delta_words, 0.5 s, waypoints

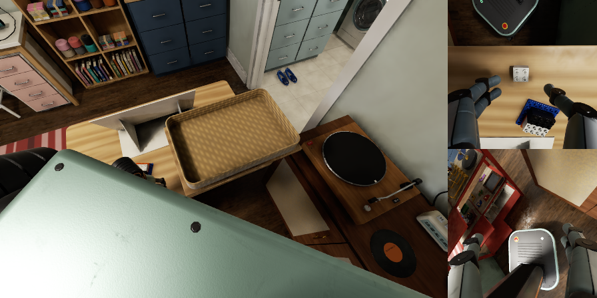R 208 904 -19, -14 81 57, 86 39 -34, 126, tips 0 -75 146, 12 74 147, -12 74 147. L -298 767 215, -1 100 3, -94 0 -34, 70, tips 0 44 145, 12 -43 146, -12 -43 146. Base. Camera 1669, 0 88 47, 100 0 0

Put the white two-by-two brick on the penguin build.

R right 0i500500500m500500500 L right 3 down 1 near 4 tipnear 2 tipright 1 open 1t500500500i500500500m500500500 B500500500
